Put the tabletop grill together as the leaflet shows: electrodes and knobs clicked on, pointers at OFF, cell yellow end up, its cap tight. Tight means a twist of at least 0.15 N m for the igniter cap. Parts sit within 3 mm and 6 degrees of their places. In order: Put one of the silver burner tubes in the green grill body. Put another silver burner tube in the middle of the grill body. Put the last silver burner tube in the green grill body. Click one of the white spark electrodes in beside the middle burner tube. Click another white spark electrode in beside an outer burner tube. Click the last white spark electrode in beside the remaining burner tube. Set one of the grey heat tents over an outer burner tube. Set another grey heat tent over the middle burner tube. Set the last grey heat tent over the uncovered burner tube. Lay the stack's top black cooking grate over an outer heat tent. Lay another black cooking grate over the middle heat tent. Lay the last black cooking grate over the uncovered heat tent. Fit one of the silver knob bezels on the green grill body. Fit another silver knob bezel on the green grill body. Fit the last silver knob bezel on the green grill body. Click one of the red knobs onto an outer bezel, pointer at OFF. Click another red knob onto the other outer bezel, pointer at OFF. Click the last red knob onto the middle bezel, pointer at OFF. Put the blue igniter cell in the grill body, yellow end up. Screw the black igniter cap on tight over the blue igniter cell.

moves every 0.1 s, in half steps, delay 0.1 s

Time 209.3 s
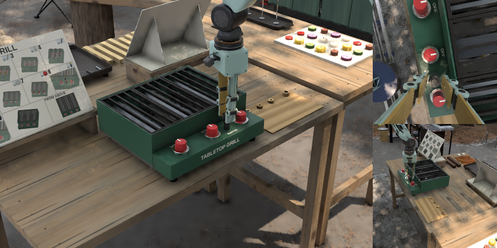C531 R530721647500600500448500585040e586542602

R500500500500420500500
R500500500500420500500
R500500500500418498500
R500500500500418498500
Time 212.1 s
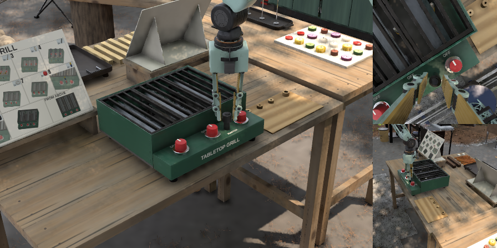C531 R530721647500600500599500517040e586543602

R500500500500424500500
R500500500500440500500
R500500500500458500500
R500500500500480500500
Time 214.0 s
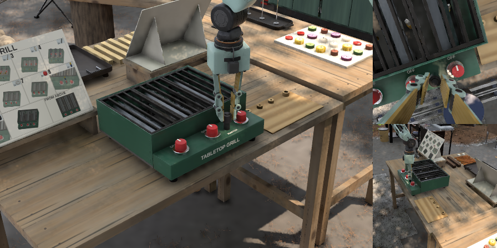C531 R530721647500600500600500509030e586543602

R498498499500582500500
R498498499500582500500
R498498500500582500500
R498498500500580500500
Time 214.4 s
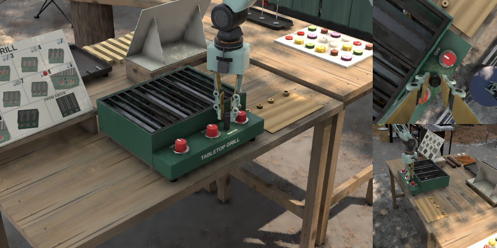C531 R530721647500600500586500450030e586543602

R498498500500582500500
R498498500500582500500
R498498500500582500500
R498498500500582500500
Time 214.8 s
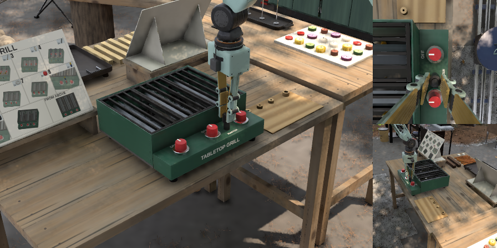C531 R530721647500600500541500409030e586543602

R498498500500582500500
R498498500500582500500
R498498500500582500500
R498498500500582500500
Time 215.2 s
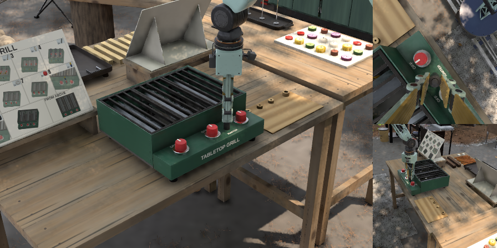C531 R530721647500600500481500402030e586543602

R498498500500582500500
R498498500500582500500
R498496500500580500500
R498496500500580500500
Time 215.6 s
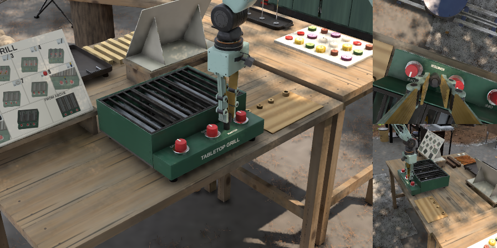C531 R530721647500600500427500431030e586543602

R498496500500582500500
R498496500500582500500
R499496502500582500500
R499496502502582500500
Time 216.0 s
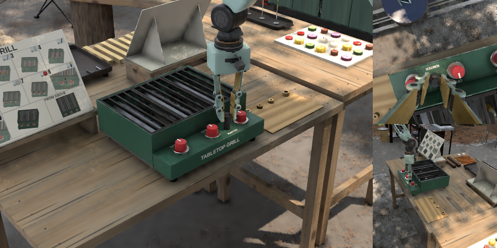C531 R530721647500600500401500486030e586543603

R498496500502582500500
R498496500500582500500
R499496502500580500500
R499496502500580500500
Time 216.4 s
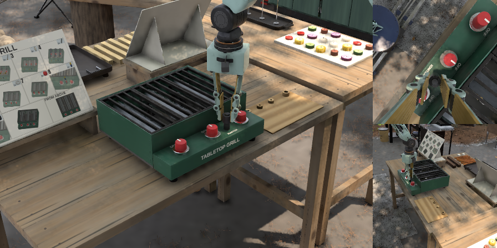C531 R530721647500600500411500546030e586543603

R500496500502582500500
R500496500500582500500
R500496500500582500500
R500496502500582500500
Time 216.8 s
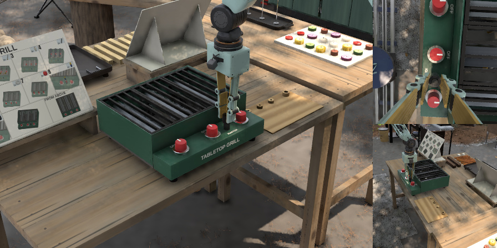C531 R530721647500600500454500589030e586543602

R500494500500582500500
R500494500500582500500
R500494500500578500500
R500494500500564500500
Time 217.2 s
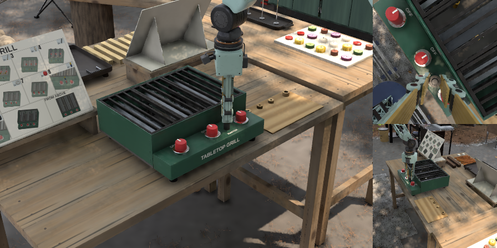C531 R530721647500600500514500599030e586543603

R500494500500548500500
R500494500500526500500
hold
hold
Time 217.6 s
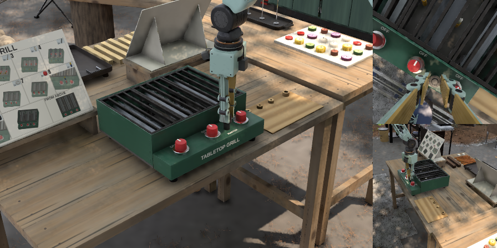C531 R530722647500600500542500591030e586543603

R500494500500500500515
R500494500500500500510
hold
hold
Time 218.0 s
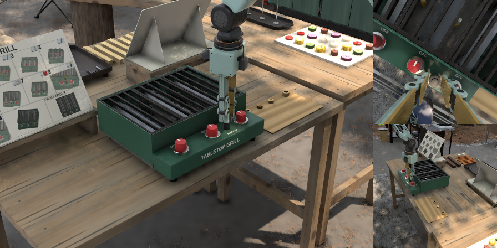C531 R530721647500600500542500591039e586543602

R500502500500496500500
R500502500500476500500
R500500500500452500500
R500500500500432500500
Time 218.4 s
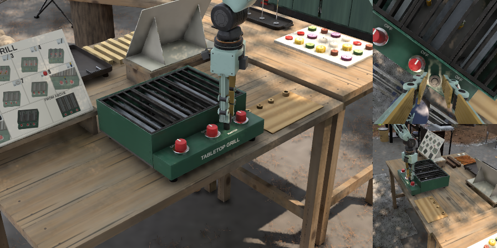C531 R530721647500600500531500595040e586543602

R500500500500422500500
R500500500500418500500
R500500500500416500500
R502500500500416500500
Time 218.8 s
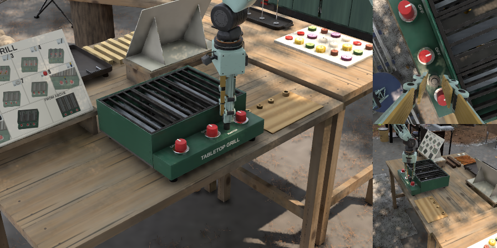C531 R530721647500600500473500596040e586543602

R500500500500418500500
R500500500500418500500
R500500500500418500500
R500500500500418500500
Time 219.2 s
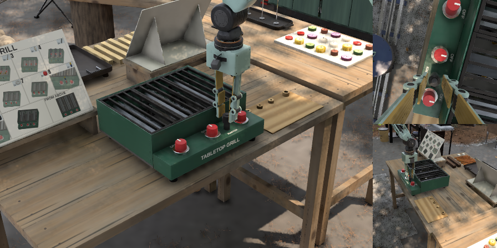C531 R530721647500600500422500562040e586542602

R500500500500416500500
R500500500500416500500
R500500500500418500500
R500500500500418500500
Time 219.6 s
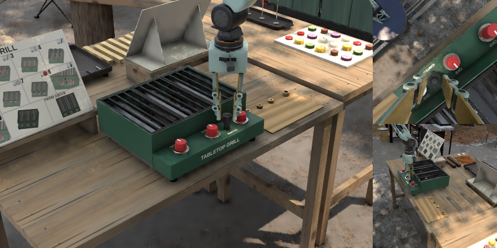C531 R530721647500600500400500496040e586542602

R500500500500418500500
R500500500500418500500
R500500500500420500500
R500500500500434500500
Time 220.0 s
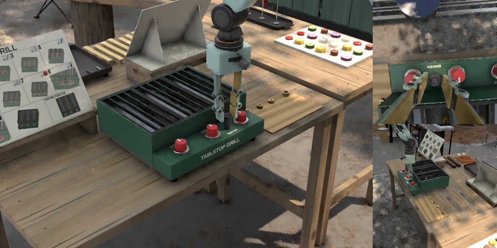C531 R530721647500600500416500445040e586542602

R500500500500454500500
R500504500500476498500
R500506500
R500506500500500500500
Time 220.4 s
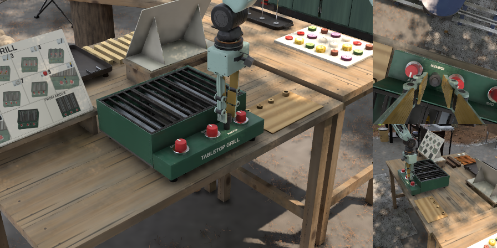C531 R530722647500600500436500423040e586543603

hold
hold
R500500500500500500460
hold
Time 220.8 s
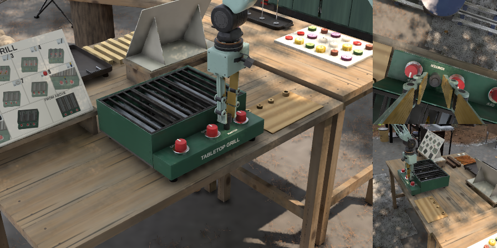C531 R530722647500600500436500423038e586543603

hold
hold
R500500500500502500500
R500500500500522500500
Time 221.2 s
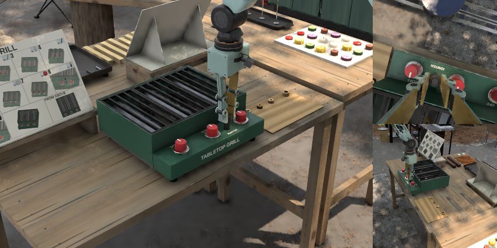C531 R530722647500600500436500423030e586543603

R500500500500544500500
R500500500500562500500
R500500500500574500500
R500500500500580500500
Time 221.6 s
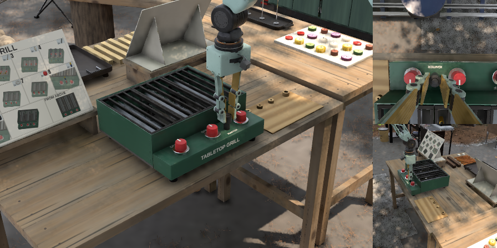C531 R530722647500600500409500458030e586543603

R500500500500582500500
R498500500500580500500
R498500500500580500500
R498500500500580500500
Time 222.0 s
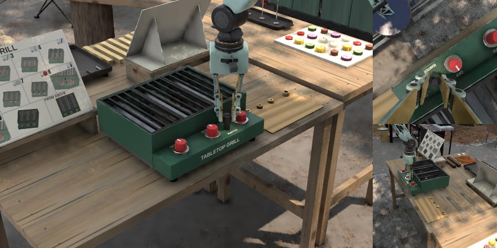C531 R530722647500600500401500517030e586543603

R498500500500580500500
R498500500500580498500
R498498500500580498500
R498498500500582500500
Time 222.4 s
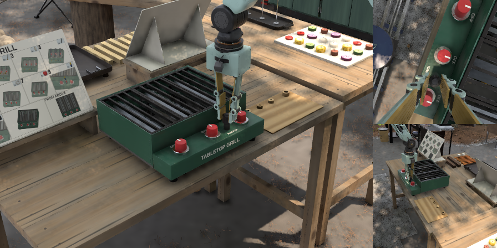C531 R530722647501600500428501570030e585543603

R498500500500574502500
R500500500501556504500
R498500500500536500500
R498500500500518500500
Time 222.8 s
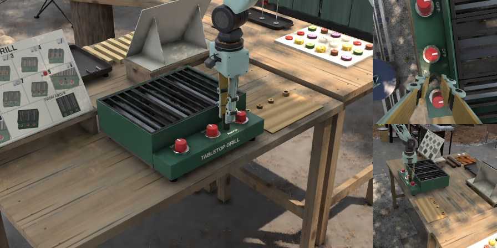C531 R530722647500600500463500593030e586543603

hold
R500500500500502502500
hold
R498500500500502500515
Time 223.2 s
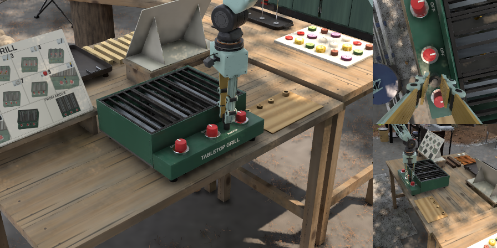C531 R530722647500600500465500594030e586543603

R498500500500502500513
hold
hold
hold
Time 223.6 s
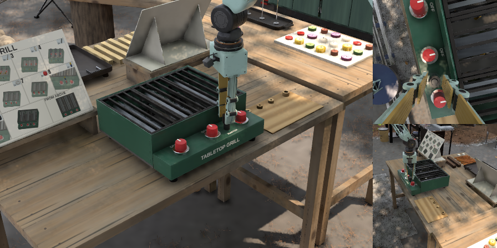C531 R530722647500600500466500594043e585543603

hold
R502488500
R502464500
R500436500
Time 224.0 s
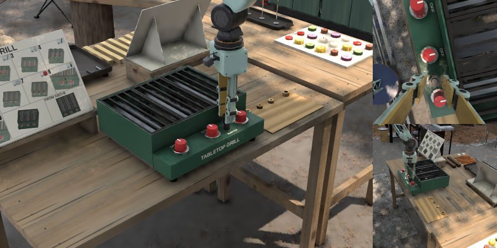C531 R530719647500600500466500594043e587541601

R498410500
R500400500
R500400500
R500418500
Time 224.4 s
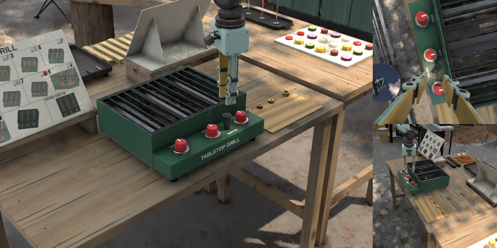C531 R530698647499600501466499594043e597532593

R500438500
R500462500
hold
hold
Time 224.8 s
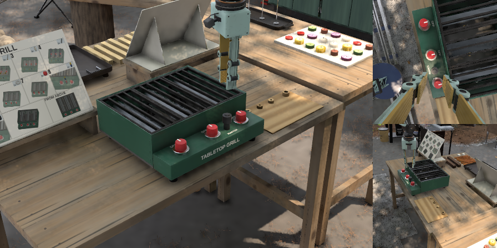C531 R530689647499600500466500594043e601529590

R500502500
hold
hold
hold
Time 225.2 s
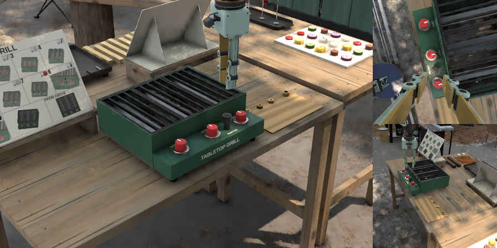C531 R530689647500600500466500594043e601529590

hold
hold
hold
hold
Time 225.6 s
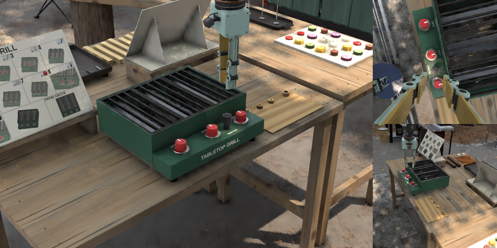C531 R530689647500600500466500594043e601529590

hold
hold
hold
hold
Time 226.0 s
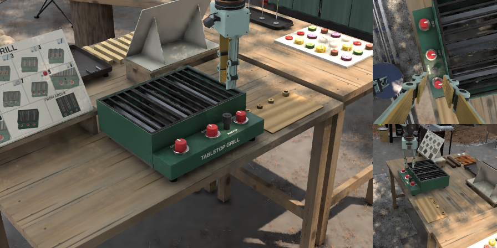C531 R530689647500600500466500594043e601529590

done
